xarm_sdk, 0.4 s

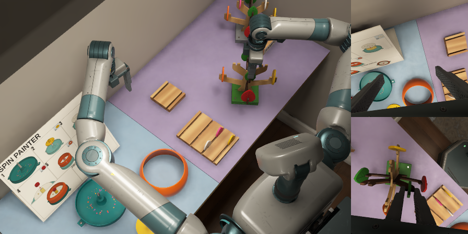R 524 -392 231, 0 0 -100, -68 73 0, 22. L 749 101 307, 0 0 -100, 0 -100 0, 128. Camera -81 495 1636, 40 -33 -86, -67 -75 -3
right.set_servo_cartesian([524.1, -392.5, 231.0, -179.9, 0.1, -136.8])
right.set_gripper_position(149)
left.set_servo_cartesian([748.6, 101.4, 306.7, 180.0, 0.1, 0.0])
left.set_gripper_position(850)

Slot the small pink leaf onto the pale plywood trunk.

right.set_servo_cartesian([524.3, -393.0, 236.9, -180.0, 0.2, -136.8])
right.set_gripper_position(148)
left.set_servo_cartesian([748.8, 101.5, 306.7, 180.0, 0.0, 0.0])
